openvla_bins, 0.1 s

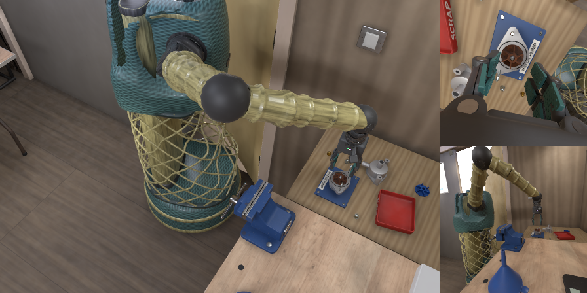R 423 64 1355, 1 63 77, -88 -36 30, 55. Base. Camera 1199, 0 -64 -77

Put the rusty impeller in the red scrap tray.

128 129 128 128 129 130 125 128 128 128
